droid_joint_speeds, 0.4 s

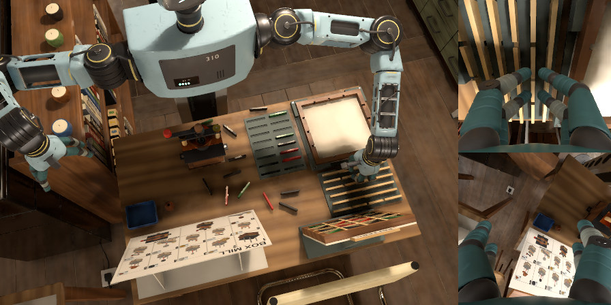R joints 97 102 -65 129 -70 115 91, 286 -393 353, 0 0 -100, -50 87 0, 112, tips 19 -66 131, 19 66 131, -19 66 131, -19 -66 131. L joints 60 81 -85 96 82 -65 17, 406 450 46, 0 0 -100, -100 0 0, 8, tips 19 12 131, 19 -12 131, -19 -12 131, -19 12 131. Torso joints 750. Base. Camera 686 -37 1232, -35 6 -93, 23 97 -2

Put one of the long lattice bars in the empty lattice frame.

[0.00, 0.00, 0.00, 0.00, 0.00, 0.00, 0.00, 0.00, 0.000, 0.000, 0.000, 0.000, 0.000, 0.000, 0.000, 0.000, 0.000, 0.000, 0.000, 0.000, -0.03, -0.04, -0.01, -0.08, 0.01, 0.04, -0.04, 0.92, 0.000, 0.000, 0.000, 0.000, 0.000, 0.000, 0.000, 0.000, 0.000, 0.000, 0.000, 0.000, 0.000, 0.000, 0.000, 0.000]
